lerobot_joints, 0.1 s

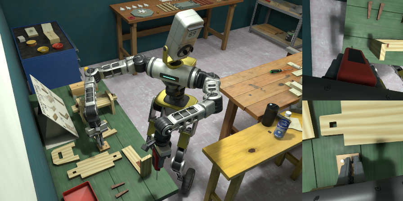R joints 74 54 -85 91 88 -66 -27, 503 -233 872, 14 28 -95, 89 -46 0, 7. L joints 107 20 -106 52 110 -88 -10, 597 162 1055, 6 -6 -100, -65 -76 1, 42. Torso joints 410. Base. Camera 1275 452 1988, -70 -34 -63, -45 90 1
{"right_j1.pos": 73.7, "right_j2.pos": 53.6, "right_j3.pos": -84.6, "right_j4.pos": 91.2, "right_j5.pos": 88.5, "right_j6.pos": -66.1, "right_j7.pos": -27.4, "right_grip.pos": 6, "left_j1.pos": 107.3, "left_j2.pos": 19.5, "left_j3.pos": -105.9, "left_j4.pos": 51.8, "left_j5.pos": 110.1, "left_j6.pos": -87.5, "left_j7.pos": -10.0, "left_grip.pos": 38, "t1.pos": 409.7, "forward.pos": 0.0, "left.pos": 0.0, "turn_left.pos": 0.0}

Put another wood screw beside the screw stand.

{"right_j1.pos": 73.8, "right_j2.pos": 52.8, "right_j3.pos": -85.0, "right_j4.pos": 90.6, "right_j5.pos": 87.9, "right_j6.pos": -66.8, "right_j7.pos": -26.9, "right_grip.pos": 4, "left_j1.pos": 107.4, "left_j2.pos": 19.5, "left_j3.pos": -105.8, "left_j4.pos": 51.8, "left_j5.pos": 110.1, "left_j6.pos": -87.6, "left_j7.pos": -10.0, "left_grip.pos": 29, "t1.pos": 409.7, "forward.pos": -0.1, "left.pos": 0.0, "turn_left.pos": 0.0}
